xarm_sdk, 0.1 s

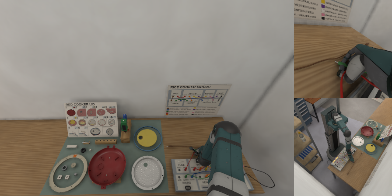R 579 -146 -2, 31 28 -91, 67 -74 0, 1, tips 18 34 106, 19 57 109, 6 43 68. Base. Camera 23 182 1015, 74 8 -66, 10 -99 0
arm.set_servo_cartesian([579.4, -145.7, -2.1, -179.9, -24.5, 42.0])
arm.set_gripper_position(8)
arm.move_thumb(17.8, 34.1, 106.1)
arm.move_index(19.1, 56.6, 108.8)
arm.move_middle(6.3, 43.4, 68.2)
base.move(0.0, 0.0, 0.0)

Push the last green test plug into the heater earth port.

arm.set_servo_cartesian([588.2, -143.4, -2.2, -179.8, -31.7, 36.0])
arm.set_gripper_position(0)
arm.move_thumb(18.2, 35.1, 105.0)
arm.move_index(19.3, 54.1, 106.9)
arm.move_middle(6.3, 43.4, 68.0)
